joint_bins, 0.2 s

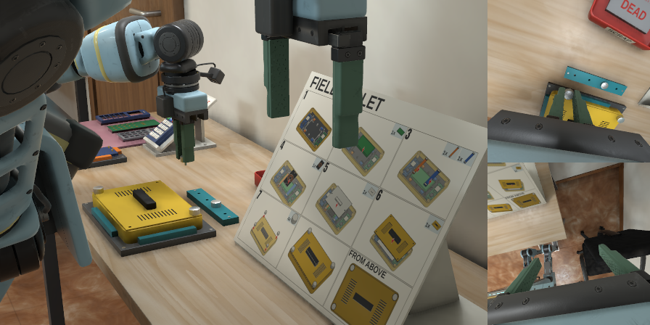R joints 45 132 18 102 138 -103 22, 365 -404 1100, -1 0 -100, 0 -100 0, 110. L joints 127 59 -79 106 93 -101 53, 512 320 850, 0 1 -100, 10 -100 -1, 16. Torso joints 254. Base. Camera 21 -1011 1283, 40 87 -31, 90 -43 -3

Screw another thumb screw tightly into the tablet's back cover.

127 128 128 128 128 129 128 255 129 137 126 138 131 129 209 21 129 128 128 128
